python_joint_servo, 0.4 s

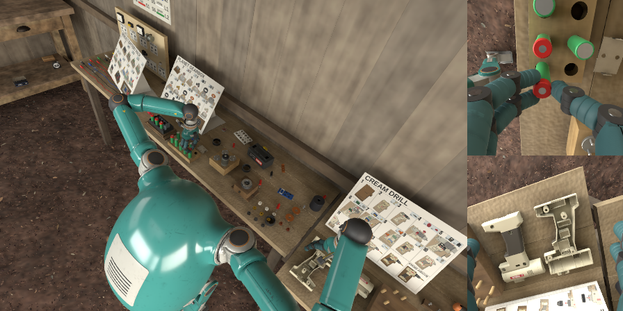R joints 119 138 -60 121 122 -112 -56, 257 -466 223, 0 0 -100, 27 96 0, 126, tips 0 -75 146, 12 74 147, -12 74 147. L joints 111 110 -70 135 -71 87 51, 359 324 86, 0 0 -100, 100 -1 0, 8, tips 0 13 146, 12 -12 146, -12 -12 147. Torso joints 357. Base. Camera -263 -408 1075, 55 41 -73, 68 -72 11
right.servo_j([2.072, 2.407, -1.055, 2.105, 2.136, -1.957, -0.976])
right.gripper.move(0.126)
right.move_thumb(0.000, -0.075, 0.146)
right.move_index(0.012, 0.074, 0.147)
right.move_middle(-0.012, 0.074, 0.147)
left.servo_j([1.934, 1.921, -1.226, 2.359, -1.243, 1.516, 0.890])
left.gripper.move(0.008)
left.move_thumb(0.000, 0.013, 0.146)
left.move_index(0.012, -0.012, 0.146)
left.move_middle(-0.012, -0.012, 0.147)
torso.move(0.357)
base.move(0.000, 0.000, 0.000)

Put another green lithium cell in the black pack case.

right.servo_j([2.072, 2.407, -1.053, 2.106, 2.137, -1.957, -0.975])
left.servo_j([2.012, 1.954, -1.111, 2.218, -1.113, 1.711, 0.784])
left.gripper.move(0.000)
left.move_thumb(0.000, 0.004, 0.142)
left.move_index(0.012, -0.006, 0.144)
left.move_middle(-0.012, -0.006, 0.144)
